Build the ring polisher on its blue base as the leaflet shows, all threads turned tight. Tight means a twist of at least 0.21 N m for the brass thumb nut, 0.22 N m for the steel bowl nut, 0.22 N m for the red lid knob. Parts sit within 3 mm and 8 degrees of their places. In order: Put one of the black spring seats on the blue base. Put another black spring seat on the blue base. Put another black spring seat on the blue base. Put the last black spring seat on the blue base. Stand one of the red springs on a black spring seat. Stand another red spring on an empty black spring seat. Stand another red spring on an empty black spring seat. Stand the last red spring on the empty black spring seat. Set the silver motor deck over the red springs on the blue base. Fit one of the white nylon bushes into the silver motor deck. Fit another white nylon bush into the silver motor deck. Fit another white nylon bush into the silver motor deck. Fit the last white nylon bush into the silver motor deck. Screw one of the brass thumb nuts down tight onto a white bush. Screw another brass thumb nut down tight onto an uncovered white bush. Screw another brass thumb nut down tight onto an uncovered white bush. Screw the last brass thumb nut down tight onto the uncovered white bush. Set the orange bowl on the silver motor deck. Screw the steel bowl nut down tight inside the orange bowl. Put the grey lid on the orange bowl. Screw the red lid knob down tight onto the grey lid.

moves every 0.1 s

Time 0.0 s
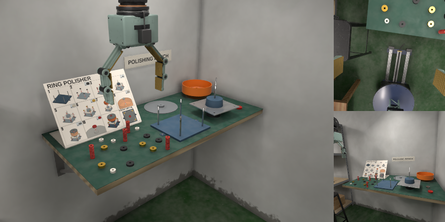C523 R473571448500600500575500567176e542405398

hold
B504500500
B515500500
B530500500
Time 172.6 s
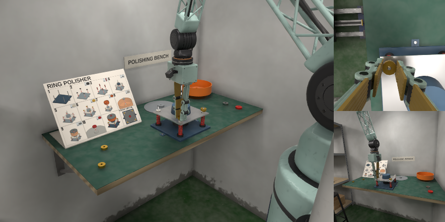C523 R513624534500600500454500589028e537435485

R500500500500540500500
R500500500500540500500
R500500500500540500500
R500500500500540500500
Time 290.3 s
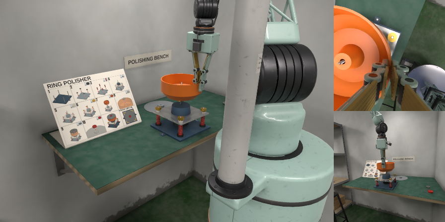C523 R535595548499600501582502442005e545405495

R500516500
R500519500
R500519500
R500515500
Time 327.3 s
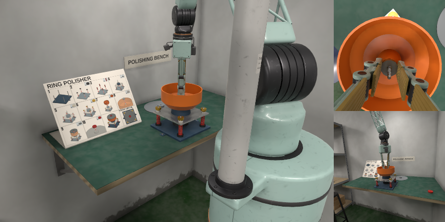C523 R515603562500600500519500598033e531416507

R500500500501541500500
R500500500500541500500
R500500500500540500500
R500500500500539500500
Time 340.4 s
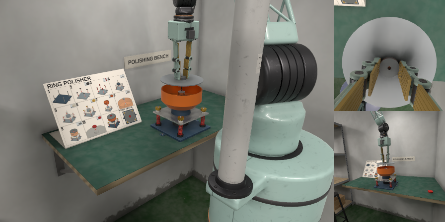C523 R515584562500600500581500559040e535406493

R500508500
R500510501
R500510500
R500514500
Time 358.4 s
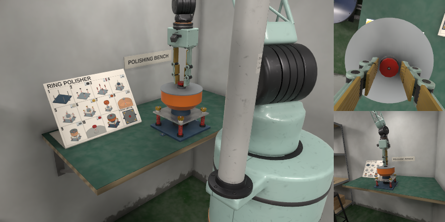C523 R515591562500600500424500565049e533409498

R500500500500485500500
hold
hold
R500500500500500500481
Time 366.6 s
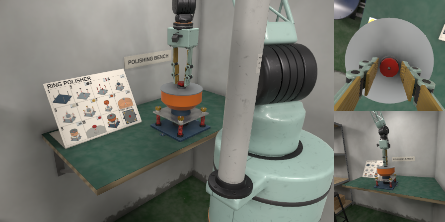C523 R515591562500600500420500560049e533409498

hold
R500500500500499500500
R500500500500500500481
hold
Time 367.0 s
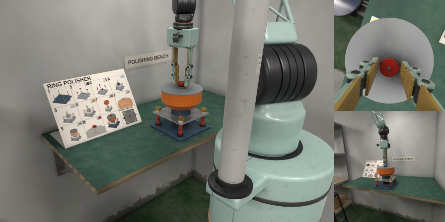C523 R515591562500600500418500558043e533409498

hold
hold
hold
hold
R500500500500508500500
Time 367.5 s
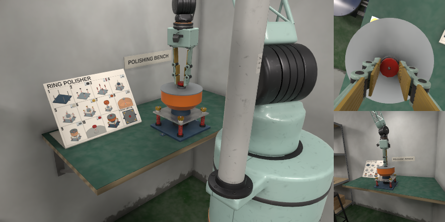C523 R515591562500600500418500558038e533409498

R500500500500518500500
R500500500500528500500
R500500500500535500500
R500500500500539500500
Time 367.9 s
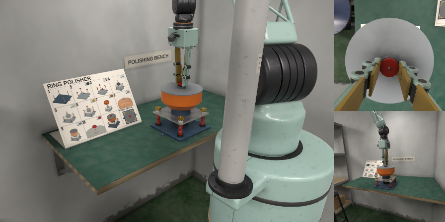C523 R515592562500600500447500585038e533409498

R500500500500540500500
R500500500500539500500
R500500500500539500500
R500500500500540500500
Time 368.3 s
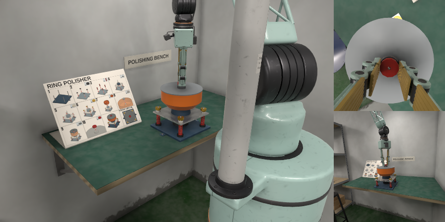C523 R515592562500600500506500600038e533409499

R500500500500540500500
R500500500500539500500
R500500500500539500500
R500500500500540500500
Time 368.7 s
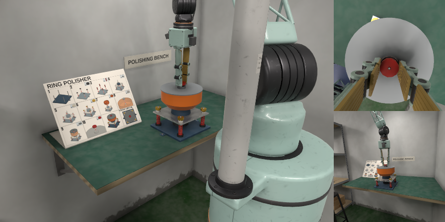C523 R515592562500600500562500579038e533409499

R500500500500540500500
R500500500500539500500
R500500500500539500500
R500500500500540500500
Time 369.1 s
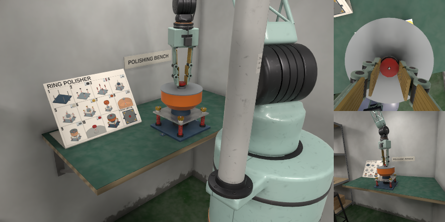C523 R515592562500600500596500529038e533409499

R500500500500540500500
R500500500500539500500
R500500500500539500500
R500500500500540500500
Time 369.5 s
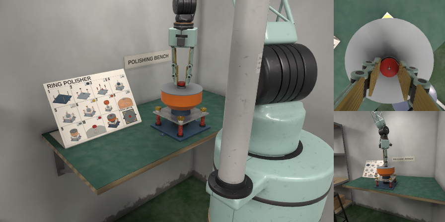C523 R515592562500600500595500468038e533409498

R500500500500540500500
R500500500500539500500
R500500500500539500500
R500500500500540500500
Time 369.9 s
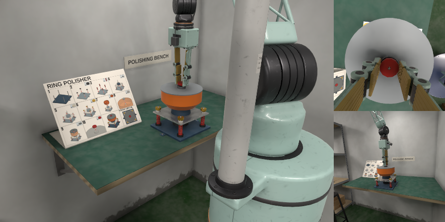C523 R515592562500600500560500420038e533409498

R500500500500540500500
R499500500500540500500
R499500500500539500500
R500500500500539500500
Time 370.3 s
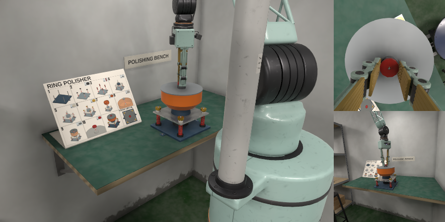C523 R515592562500600500502500400038e533409498

R500500500500540500500
R500500500500540500500
R500500500500539500500
R500500500500539500510
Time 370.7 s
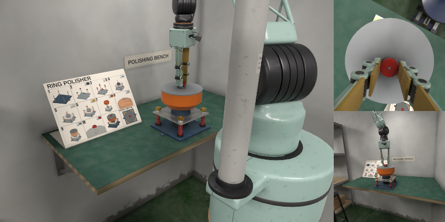C523 R515592562500600500444500417038e533409498

R500500501500534500500
R500500501500526500500
R500500500500508500500
R500500499500490500500
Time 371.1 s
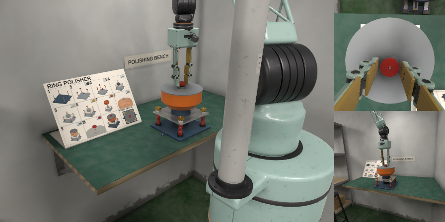C523 R515592563500600500419500442049e533409499

R500500500500475500500
R500500500500466500500
R500500500500461500500
R500500500500460500500
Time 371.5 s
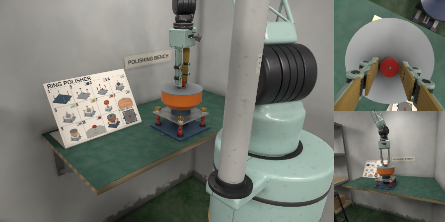C523 R515592563500600500454500411049e533409499

R500500500500460500500
R500500500500461500500
R500500500500461500500
R500500500499461500500
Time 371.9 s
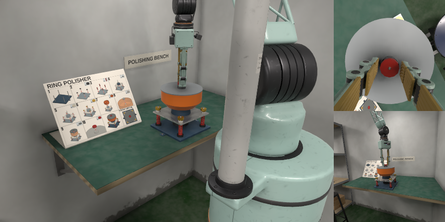C523 R515592562500600500513500401049e533409498

R500500500499460500500
R500500500500460500500
R500500500500460500500
R500500500500461500500
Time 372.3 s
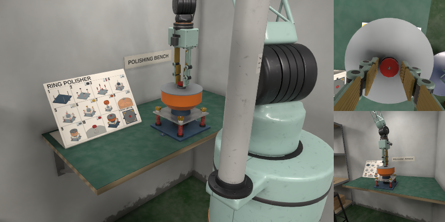C523 R515592562500600500569500427049e533410499

R500500500500461500500
R500500499500460500500
R500500500500461500500
R500500501500461500500
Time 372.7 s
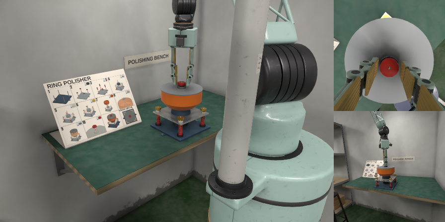C523 R515592562500600500598500479049e533410499

R500500500500461500500
R500500500500461500500
R500500500500461500500
R500500500500460500500
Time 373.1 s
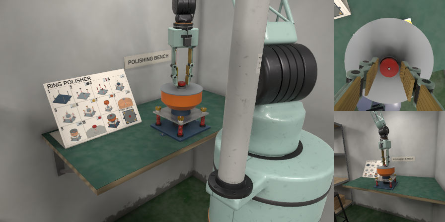C523 R515592563500600500592500539049e533410499

R500500500500460500500
R500500500500460500500
R500500500500461500500
R500500500500461500500
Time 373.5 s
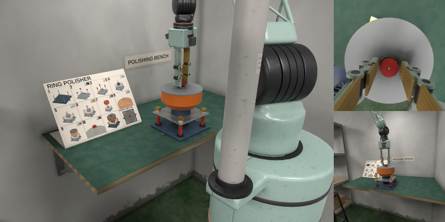C523 R515592563500600500553500585049e533410499

R500500500500461500500
R500500500500460500500
R500500500500460500500
R500500500500461500500
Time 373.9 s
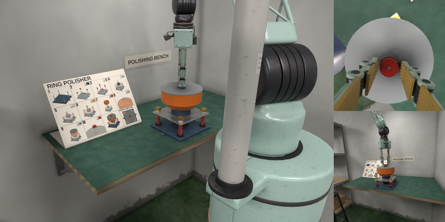C523 R515592563500600500494500600049e533409499

R500500500500461500500
R500500500500461500500
R500500500500461500482
R500500500500465500500
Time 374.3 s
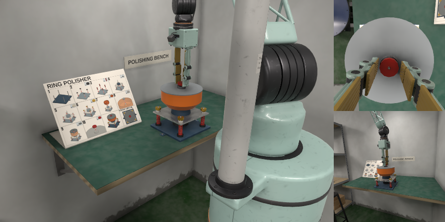C523 R515592563500600500438500579049e533409499

R500500500500472500500
R500500500500487500500
R500500500500506500500
R500500500500522500500
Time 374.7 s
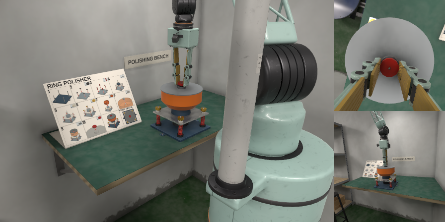C523 R515592562500600500424500565038e533409499

R500500500500534500500
R500500500500539500500
R500500500500539500500
R500500500500540500500
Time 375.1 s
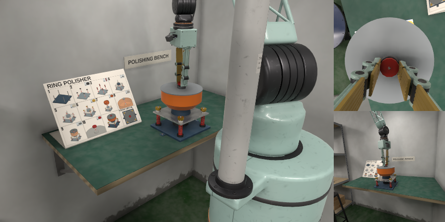C523 R515592562500600500470500595038e533409499

R500500500500540500500
R500500500500539500500
R500500500500539500500
R500500500500539500500
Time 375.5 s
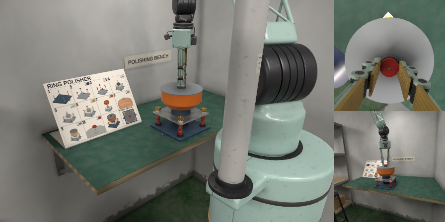C523 R515592562500600500529500596038e533410499

R500500500500540500500
R500500500500540500500
R500500500500540500500
R500500500500539500500
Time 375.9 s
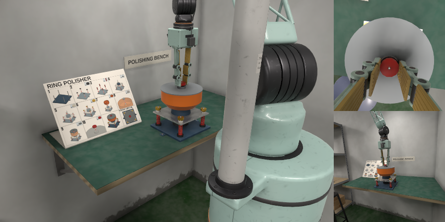C523 R515592562500600500579500561038e533410499

R500500500500539500500
R500500501500540500500
R500500501500540500500
R500500501500540500500
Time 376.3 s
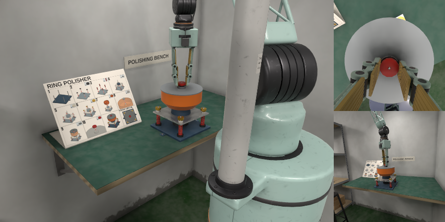C523 R515592562500600500600500504038e533410499

R500500500500538500500
R500500500500532500500
R500500501500523500500
R500500501500512500500
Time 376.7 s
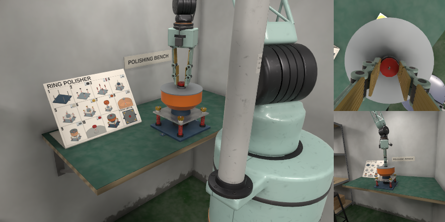C523 R515592562500600500590500457038e533410499

hold
hold
R500500500500508500500
R500500500500517500500
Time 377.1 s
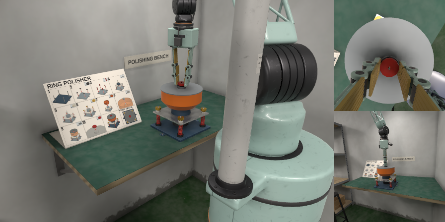C523 R515592562500600500586500450038e533410499

R500500501500524500500
R500500501500530500500
R500500501500532500500
R500500500500532500500
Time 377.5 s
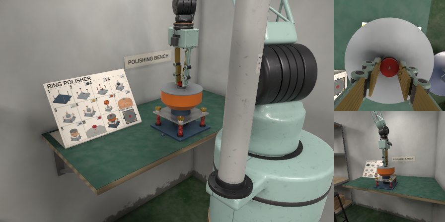C523 R515592562500600500558500418038e533410499

R500500500500533500500
R500500500500533500500
R500500500500533500500
R500500500500533500500
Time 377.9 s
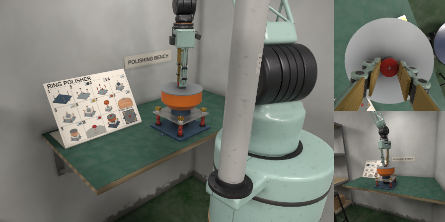C523 R515592562500600500511500401038e533410499

R500500500500533500500
R500500500500532500500
R500500500500525500500
R500500500500492500500
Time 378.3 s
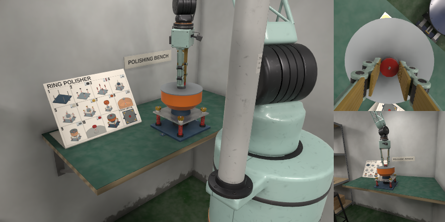C523 R515592562500600500468500405038e533409499

hold
hold
hold
hold
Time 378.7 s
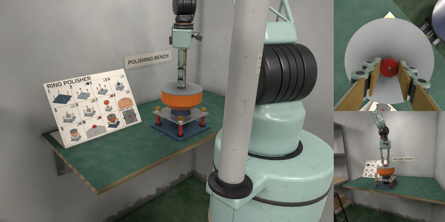C523 R515592562500600500481500402037e533410499

R500499500500516500500
R500499500500533500500
R500499500500540500500
R500499500500538500500
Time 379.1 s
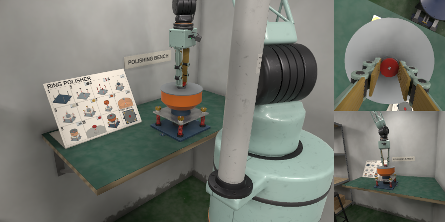C523 R515592562500600500441500419038e533410499

R500499500500524500500
R500499500500510500500
hold
hold
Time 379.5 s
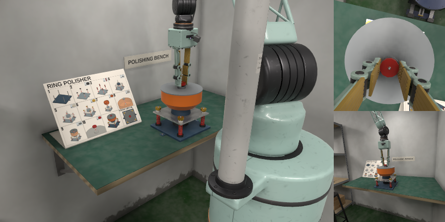C523 R515592562500600500431500428038e533410499

R500499500500502500490
hold
hold
R500498500
hold
hold
R500498500500501500516
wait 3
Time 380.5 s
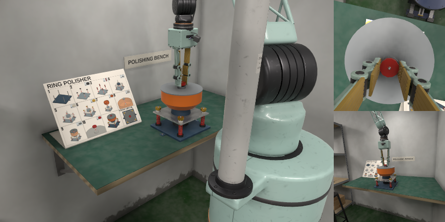C523 R515592562500600500431500428038e533410499

hold
hold
hold
hold
hold
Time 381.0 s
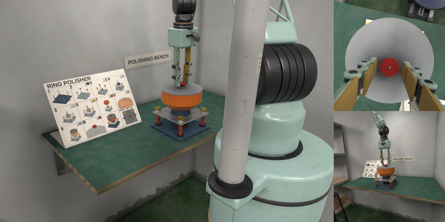C523 R515592562500600500430500428055e533409498

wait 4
R500501500
hold
hold
hold
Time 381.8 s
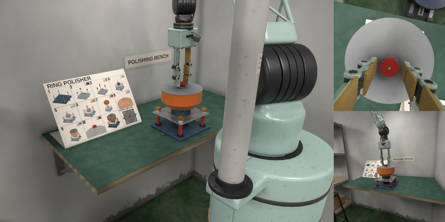C523 R515592562500600500430500429055e533410499

R500494500
R500488499500501500500
R502480497
R505473495
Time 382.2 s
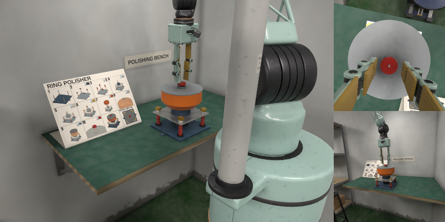C523 R516585562500600500429500429055e534407495

R511466489
R515462483
R517463481
R517468481
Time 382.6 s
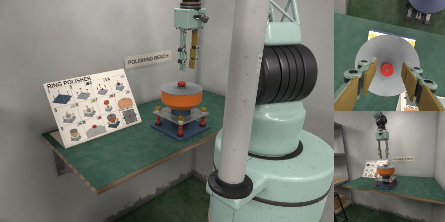C523 R522569554499600501429500429055e541397480

R513479486
R508488492
R504496497
R501499499
